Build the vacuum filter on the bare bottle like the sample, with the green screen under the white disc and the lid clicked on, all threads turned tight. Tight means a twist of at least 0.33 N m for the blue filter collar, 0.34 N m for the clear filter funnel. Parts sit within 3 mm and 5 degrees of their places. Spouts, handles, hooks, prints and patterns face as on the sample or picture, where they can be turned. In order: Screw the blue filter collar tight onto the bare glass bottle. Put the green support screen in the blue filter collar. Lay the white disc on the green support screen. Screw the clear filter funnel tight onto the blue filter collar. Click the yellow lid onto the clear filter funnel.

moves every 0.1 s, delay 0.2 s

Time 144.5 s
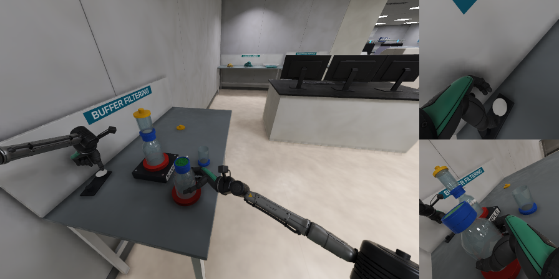C534 R476614344407534487486500599078t515501624i521593626m504594625r488594622l473589609e582588266 L368615367500600499590500456057t515489624i524418625m506417625r490460566l479461559e390539275

hold
hold
hold
Rt501530498i499484500r500495501
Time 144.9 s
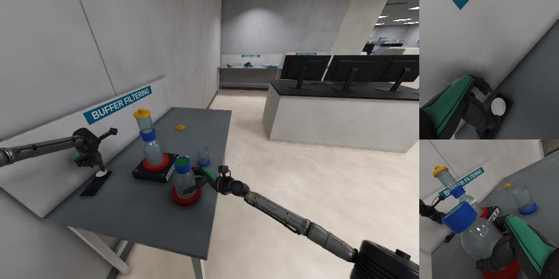C534 R476614344407534487486500599078t515501624i521593626m504594625r488594622l473589609e582588266 L369615368499600500590500457057t515489624i524418625m506417625r490460566l479461559e390539276

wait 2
L500511498
Rr500496500 L500521497e504504505
L499520498
L500512500
hold
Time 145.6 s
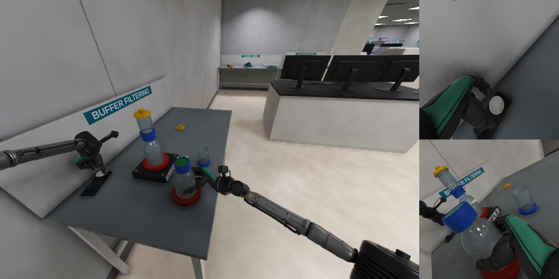C534 R476614344407534487486500599078t515501624i521593625m504594625r487594622l473589609e582588266 L369621367499600500590500456057t515489624i524418625m506417625r490460566l479461559e392540277

hold
hold
L500500500
hold
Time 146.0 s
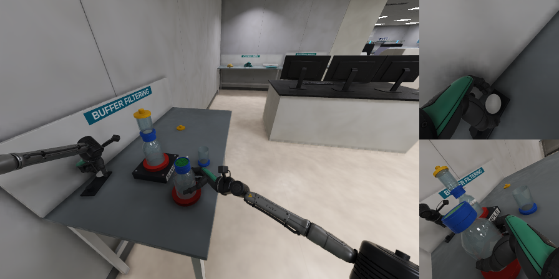C534 R476614345407534487486500599078t515501624i521593625m504594625r487594622l473589609e582588266 L369623367500600500590500457057t515489624i524418625m506417625r490460566l479461559e392541277

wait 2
Lt500494500i500505500m500505500
L500500500500501500500
Li500505500m500505500
Lt500496500i500504500m500505500
Lt500499500i500501500m500501500
Li500501500m500502500
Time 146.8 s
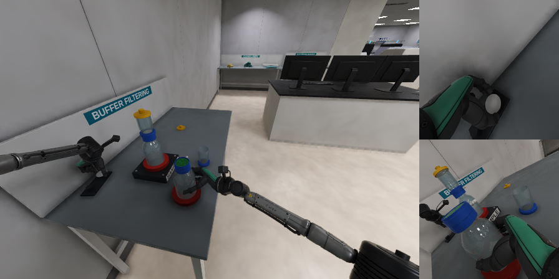C534 R476614345407534487486500599078t515501624i521593625m504594625r487594622l473589609e582588266 L369623367500600500590500456046t515483624i524423625m506422625r490460566l479461559e392541277

hold
Lt500499500
Lr500500499l500499499
hold
Li500501500
Lm500501500
hold
Lt500498500
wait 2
Lt500499500
L500500500500499500500t500501500
L500501500i500499500m500499500
L501502501t500502500i500498500m500498500
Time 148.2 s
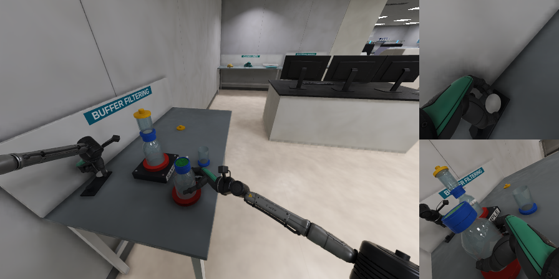C534 R476614345407534487486500599078t515501624i521593625m504594625r487594622l473589609e582588266 L369623367500600500590500456042t515482625i524425625m506425625r490460565l479460558e392541277

Lt500503500i500497500m500497500
Lt500503500i500497500m500497500
Lm500497500r500500501
Ll500500501
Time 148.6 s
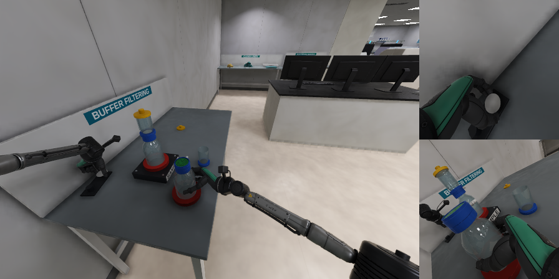C534 R476614345407534487486500599078t515501624i521593625m504594625r487594622l473589609e582588266 L369624367500600500590500457047t515485625i524422625m506423625r490460565l479460558e392541278

Lt500496500i500503500m500504500l500501501
Lt500497500i500501500m500501500
L500500500500501500500m500501500
Lt500497500i500503500m500502500
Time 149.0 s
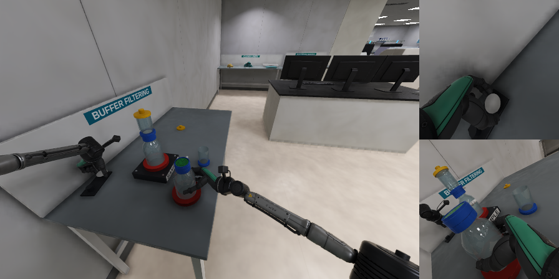C534 R476614345407534487486500599078t515501624i521593625m504594625r487594622l473589609e582588266 L369624367500600500590500457046t515484625i524423625m506423625r490460566l478461559e392541278

Lt500499500i500501500m500502500
Lt500498500i500501500m500502500
hold
hold
Li500501500r500499499l501499499
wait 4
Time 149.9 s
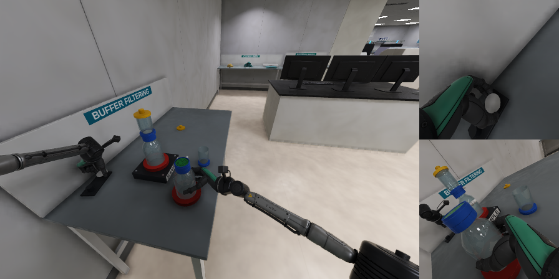C534 R476614345407534487486500599078t515501624i521593625m504594625r487594622l473589609e582588266 L369624367500600500590500456044t515483625i524424625m506424626r490459565l479460558e392541278

hold
L500499500
L500494500
L500488500
L500485499
L500486499
L500491500
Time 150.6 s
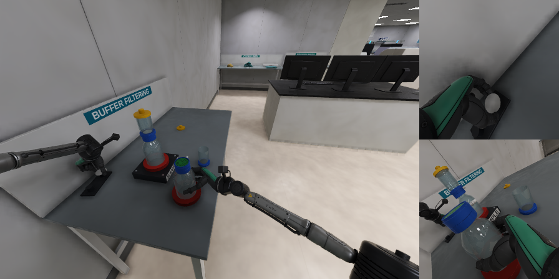C534 R476614345407534487486500599078t515501624i521593625m504594625r487594622l473589609e582588266 L369620367500600500590500456044t515483625i524424625m506424626r490459565l479460558e391540276

hold
hold
L509496496500501500500
L518492490500503500500
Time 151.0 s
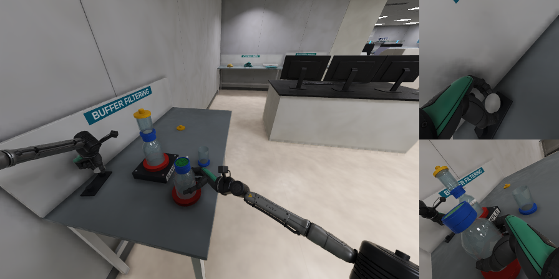C534 R476614345407534487486500599078t515501624i521593625m504594625r487594622l473589609e582588266 L369618367500600500590500456044t515483625i524424625m506424626r490459565l479460558e390539276

L528486484500504500500
L537483480500505500500
L543480478500506500500e488491482
L545479477500507500500e490493484
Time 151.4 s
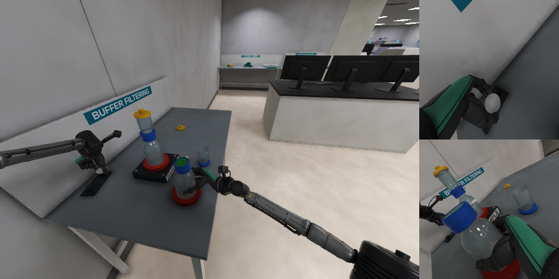C534 R476614345407534487486500599078t515501624i521593625m504594625r487594622l473589609e582588266 L380612361499600500587501451044t515483625i524424625m506424626r490459565l479460558e385537269

L546479477499507499500e492494486
L546480478499506499500
L547479481499506500500
L548478482499506500500
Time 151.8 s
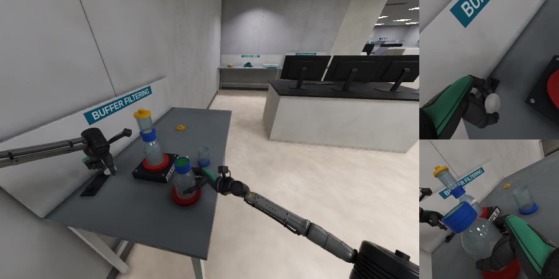C534 R476614345407534487486500599078t515501624i521593625m504594625r487594622l473589609e582588266 L399603352499600501582501443044t515483625i524424625m506424626r490459565l479460558e382534263

L549478484499505499500
L550478487499505499500e508489513
L550478490499504500500e513485519
L550478492499503500500e516486522
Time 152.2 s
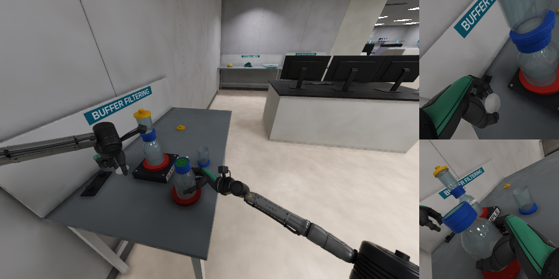C534 R476614345407534487486500599078t515501624i521593625m504594625r487594622l473589609e582588266 L420594345499600501577501436044t515483625i524424625m506424626r490459565l479460558e384531265

L551479494499503500500e520486524
L551479497500503500500e524484526
L551479500
Rt500530498r501496500 L551478502500501499500
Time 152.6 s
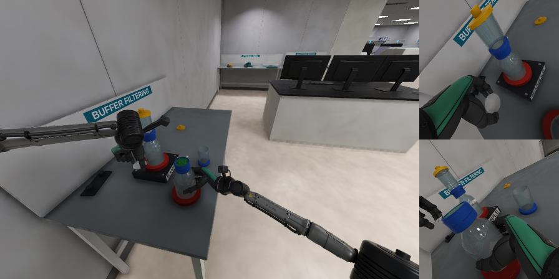C534 R476614344407534487486500599078t515501624i521593625m504594625r487594622l473589609e582588266 L441585342499600501574501433044t515483625i524424625m506424626r490459565l479460558e392525276

L551479503499502499500
L550480503e538486524
L547488502500501500500e538487521
L541496502
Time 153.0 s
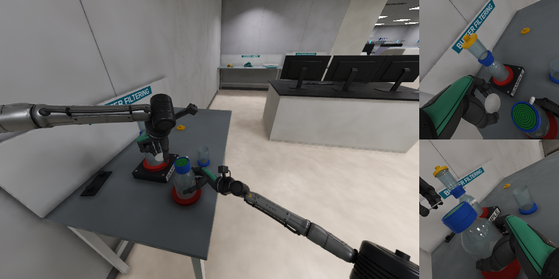C534 R476614344407534487486500599078t515501624i521593625m504594625r488594622l473589609e582588266 L463576343499600500573500431044t515483625i524424625m506424626r490459565l479460558e407519287

L525507501
L510515500
L502512500
hold
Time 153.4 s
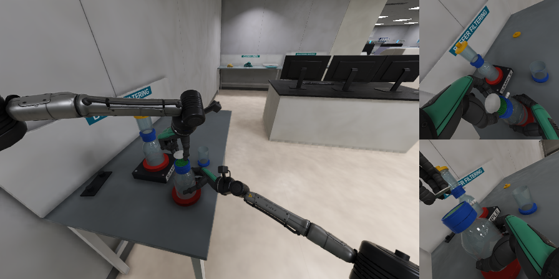C534 R476614345407534487486500599078t515501624i521593625m504594625r488594622l473589609e581588266 L475578344499600500573501431044t515483625i524424625m506424626r490459565l479460558e416519292

hold
L500499500500501500500
hold
hold
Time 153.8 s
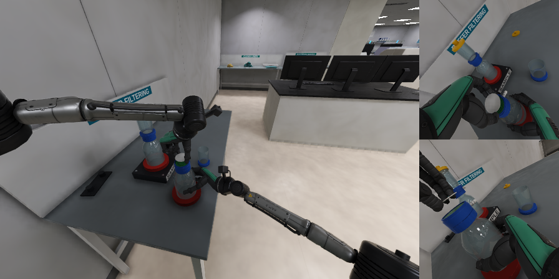C534 R476614345407534487486500599078t515501624i521593625m504594625r488594622l473589609e582588266 L475579344499600500572500431044t515483625i524424625m506424626r490459565l479460558e416519293

hold
L499504500
L498508500
L498509500
L499507500
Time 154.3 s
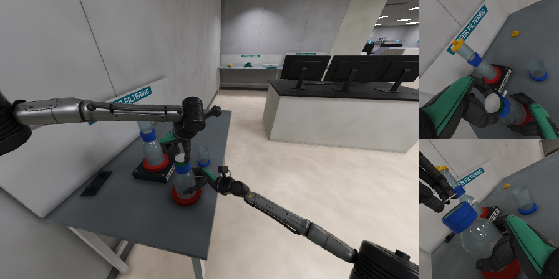C534 R476614345407534487486500599078t515501624i521593625m504594625r488594622l473589609e582588266 L475581344499600500572500431044t515483625i524424625m506424626r490459565l479460558e416520293

L500504499
hold
L500500500
hold
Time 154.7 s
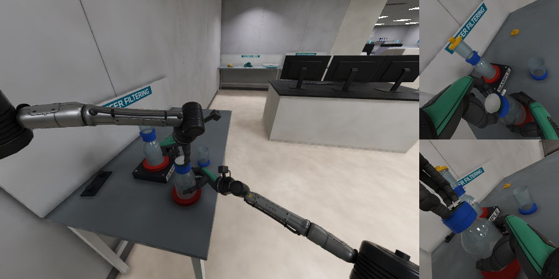C534 R476614345407534487486500599078t515501624i521593625m504594625r488594622l473589609e582588266 L475583344499600500572500431044t515483625i524424625m506424626r490459565l479460558e416521293

L500500500
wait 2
L500500500500499500500t500499500
Lt500499500
L500500500500499500500t500501500i500499500m500499500
L500498500t500502500i500498500m500498500
L500493500t500503500i500497500m500497500
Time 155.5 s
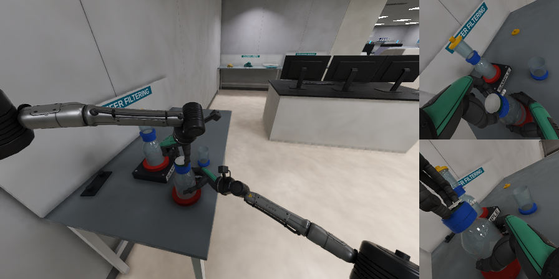C534 R476614345407534487486500599078t515501624i521593625m504594625r488594622l473589609e582588266 L475583344499600500573500431044t515483625i524424625m506424626r490459565l479460558e416521293

L500489500500501500500t500504500i500495500m500495500
L500492499t500505500m500494500r500500501l500500501
L500497499i500497500m500496500
Ll500501501
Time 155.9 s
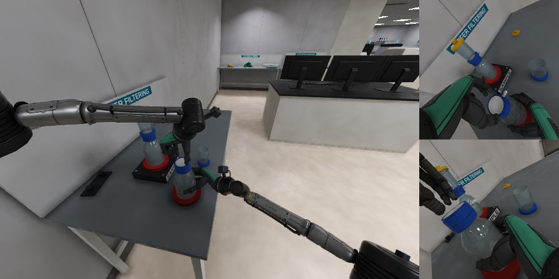C534 R476614345407534487486500599078t515501624i521593625m504594625r488594622l473589609e582588266 L475580344499600500572500431053t515487625i524419625m506419626r490459565l479460559e416520293

hold
L500498501t500502500i500498500m500498500
L502487505500502500500t500507500i500493500m500493500
L505478512500504500500e504491499
L509488527500509500500e510495503
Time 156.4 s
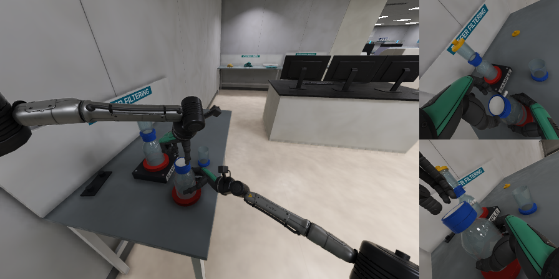C534 R476614345407534487486500599078t515501624i521593625m504594625r488594622l473589609e582588266 L475578344499600500572500430062t515492625i524415625m506415626r490459566l479461560e416519292

L514506539500513500500e516503508
L516516546501515500500e519510510
L517518547501516500500e520512510
L517517546501516500500e522513510
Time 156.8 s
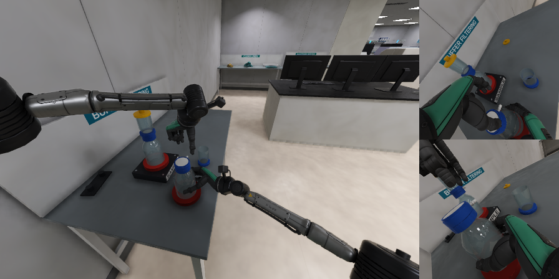C534 R476614344407534487486500599078t515501624i521593625m504594625r488594622l473589609e582588266 L480577359499600500559500419070t515496625i524411625m506410626r490459566l479461560e422519295

L517517546501516500500e525515510
L516518546501515500500e528518510
L516518545501515499500e529520508
L514522537501513499500e527521506
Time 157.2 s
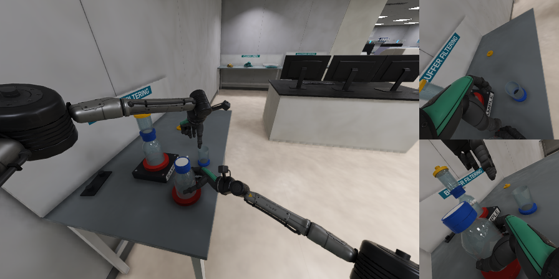C534 R476614344407534487486500599078t515501624i521593625m504594625r488594622l473589609e582588266 L487585379499600499539500408070t515496625i524411625m506410626r490459566l479461560e433526300

Rr500495501 L510527527501509500500
L506526516502505500500
L503520507
L500512501501501500500
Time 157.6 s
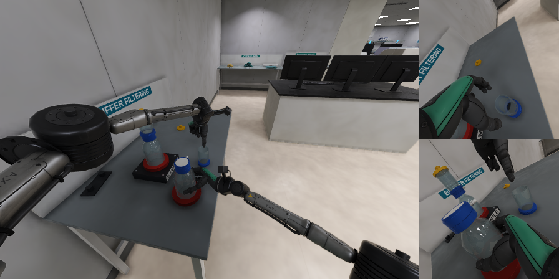C534 R476614344407534487486500599078t515501624i521593625m504594626r487594622l473589609e582588266 L491595391499600500526500403071t515496625i524411625m506410626r490459566l479461560e444534302

hold
hold
hold
Rr500496500
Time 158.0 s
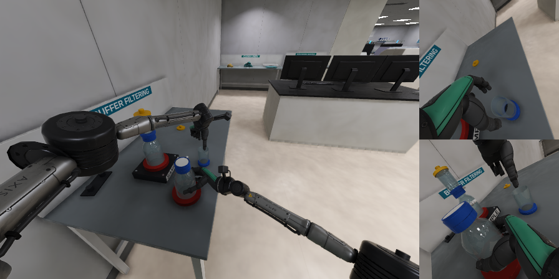C534 R476614345407534487486500599078t515501624i521593625m504594625r487594622l473589609e582588266 L491598391499600500525501403071t515496625i524411625m506410626r490459566l479461560e444536302

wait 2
L501511500
L503522500
L502526500
L501522500
L500516500
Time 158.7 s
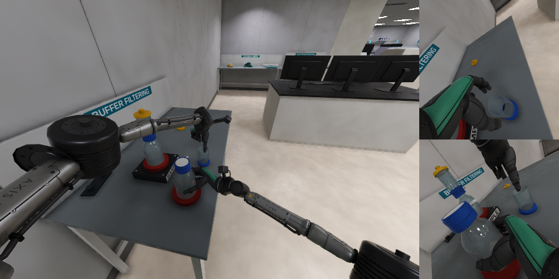C534 R476614345407534487486500599078t515501624i521593625m504594625r487594622l473589609e582588266 L492604391499600500525500403071t515496625i524411625m506410626r490459566l479461560e446540302

L500511499
hold
L500502500
hold
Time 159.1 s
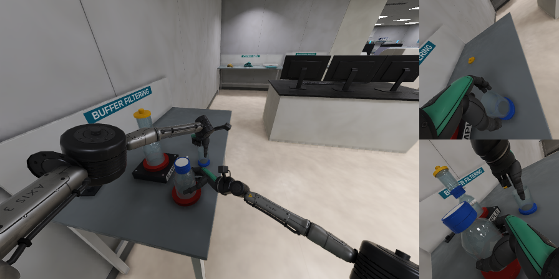C534 R476614345407534487486500599078t515501624i521593625m504594625r487594622l473589609e582588266 L492610391499600500525501403071t515496625i524411625m506410626r490459566l479461560e447543302

hold
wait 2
L500500500t500499500i500503500m500503500
L500501500500499500500t500497500i500505500m500505500
Li500505500
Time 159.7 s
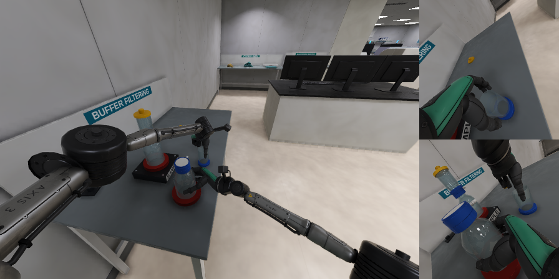C534 R476614345407534487486500599078t515501624i521593625m504594625r487594622l473589609e582588266 L492611392499600500525501403070t515496625i524411625m506411626r490459566l479461560e447543302

Lt500497500i500505500m500505500
Lt500497500i500505500m500505500
Lt500497500i500505500m500505500
Lt500497500i500505500m500506500
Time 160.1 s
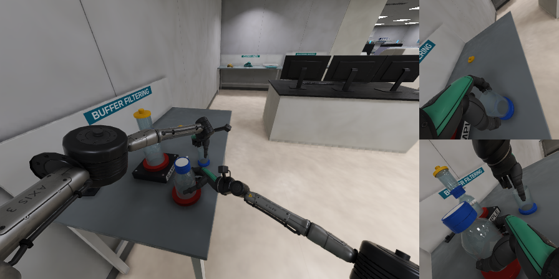C534 R476614345407534487486500599078t515501624i521593625m504594625r487594622l473589609e582588266 L492611392499600500526501403060t515493625i524418625m506417626r490459566l479461560e447543302

Lt500497500i500505500m500506500
Lt500496500i500505500m500506500
Lt500501500i499500500m500501500
Lt501489499i499504499m500505498r500500499l500500499
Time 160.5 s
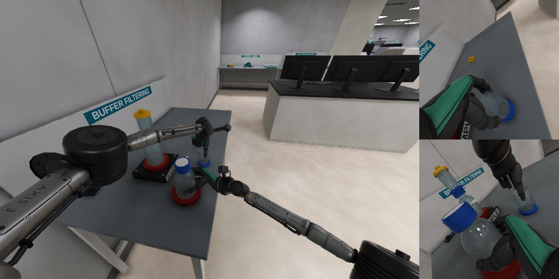C534 R476614345407534487486500599078t515501624i521593625m504594625r487594622l473589609e582588266 L492611392499600500526501403053t515491625i524423625m506423626r490459566l479461560e447543302

Lt501477497i499509498m500510496r500500497l501500497
Lt502469495i499513498m500514496
L500496500i499513498r500500497l501499497
L499482499500499500500t502470494i499516497m499516496r500500497l501499497e495488500
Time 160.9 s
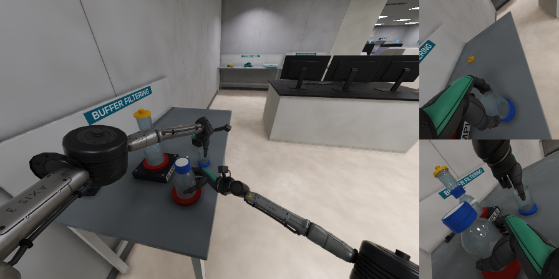C534 R476614345407534487486500599078t515501624i521593625m504594625r487594622l473589609e582588266 L492611392499600500526501403050t515489624i523424625m506424625r490460563l479461557e447543302

L498466496500497499500e491478501
L496455490500491500500r500500497l500500498e490473500
L494450485500484500500e491473498
L493449480500479500500r500499497l500500498e496471498
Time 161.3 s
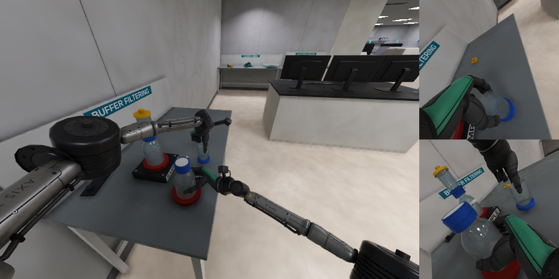C534 R476614344407534487486500599078t515501624i521593625m504594625r487594622l473589609e582588266 L491599390500600501532501405050t515489624i524424625m506424625r490460560l479460554e444535302

L492449478500475500500
L492450476499474500500
L492450475499473500500r500499498l500499499
L491451473499471500500
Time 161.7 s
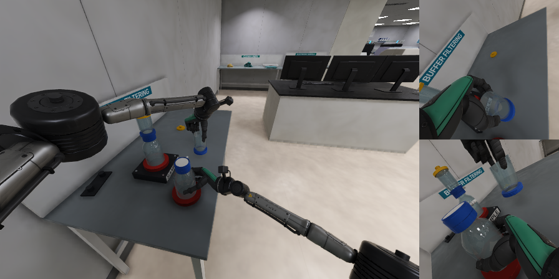C534 R476614345407534487486500599078t515501624i521593625m504594625r487594622l473589609e582588266 L488577381500600501562501421050t515489624i524424625m506424625r490459557l479460552e442524300

L490453471500468501500e510479493
L488457466500464501500e512478494
L487463462499459500500t501470494r499499500l500499499e512475491
L485475459499456500500e514464485
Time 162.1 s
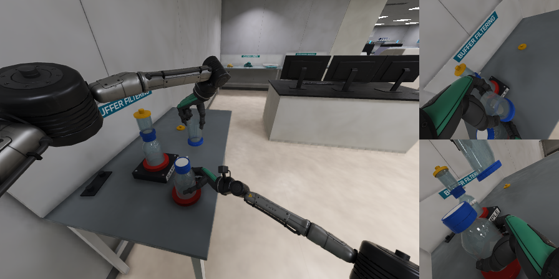C534 R476614344407534487486500599078t515501624i521593625m504594625r487594622l473589609e582588266 L484558368499600501591501457050t515489624i524424625m506424625r490458556l478459551e445515298

L484487457499454500500e515457479
L484499459500455500500e509466481
L486508464500460500500e501480488
L490517476499473500500e497495498
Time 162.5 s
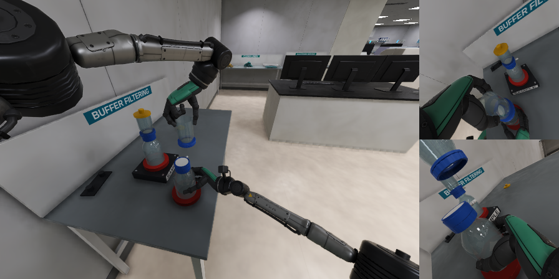C534 R476614345407534487486500599078t515501624i521593625m504594625r487594622l473589609e582588266 L477551350500600501598500521050t515489624i524425625m506424625r490457556l478458551e449499291

L495520489499487500500e497503503
L499515497
L500506500499499500500
hold
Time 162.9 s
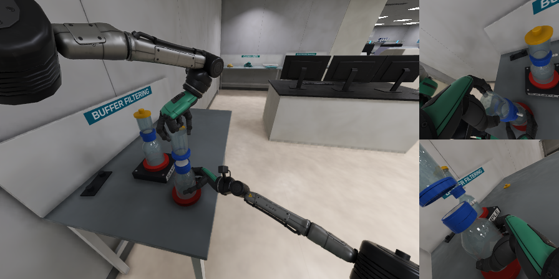C534 R476614344407534487486500599078t515501624i521593625m504594625r487594622l473589609e582588266 L475558344499600500590500544050t515489624i524425625m506424625r490457556l478458551e448498290

hold
hold
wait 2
L500510499
L499520498
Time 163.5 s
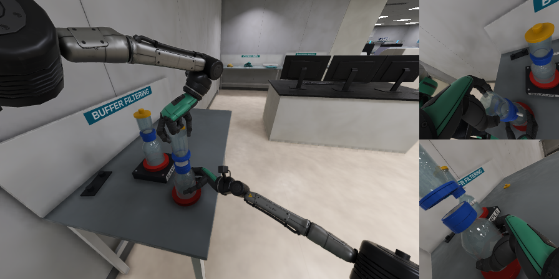C534 R476614345407534487486500599078t515501624i521593625m504594625r487594622l473589609e582588266 L475559344500600499590501544050t515489624i524425625m506424625r490457556l478458551e448499290

L499520498
L499513499500504500500
L500506500500522500500
L500502501499541500500
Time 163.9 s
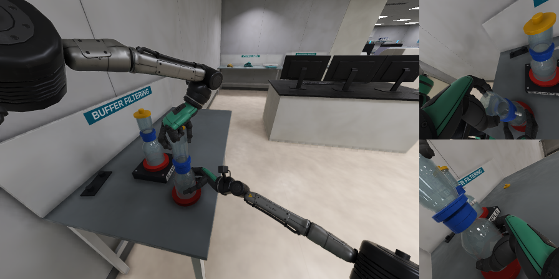C534 R476614344407534487486500599078t515501624i521593625m504594625r487594622l473589609e582588266 L475566343499600499591501542050t515489624i524425625m506424625r490457556l478458551e446501291

L500502501499551500500e472488490
L501502501500553500500
L501502501500554500500
L502502501499554500500e455501488
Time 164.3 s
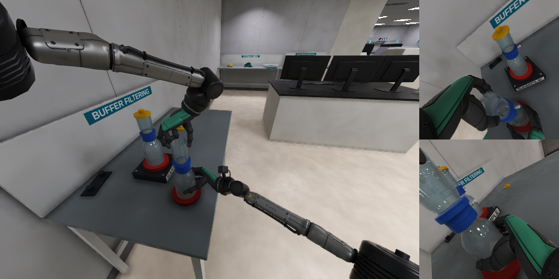C534 R476614345407534487486500599078t515501624i521593625m504594625r487594622l473589609e582588266 L475566344500600500597500477050t515489624i524425625m506424625r490457556l478458551e436496287

L502502501499554500500
L502502501499554500500
L503503500500554500500
L503503500500554500500e454518482
